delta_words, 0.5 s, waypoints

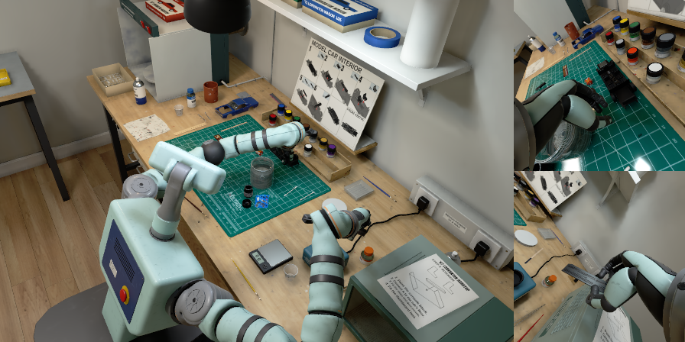R 290 819 711, 30 94 15, 70 -32 64, 9, tips 15 24 91, 15 53 91, 5 37 56. L 153 1018 1251, 33 94 5, 61 -17 -77, 15, tips 13 -26 105, 21 -53 105, 5 -53 105. Base. Camera 1889, 2 66 75, 100 -3 0

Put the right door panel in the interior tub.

R right 3 up 53 away 63 tipnear 2 ccw 18 tipright 1 close 4t500503498i501497499m500500500 L right 21 up 33 near 38 tipnear 9 ccw 10 tipright 13 open 1t500500500i500500500m500500500 B500500500
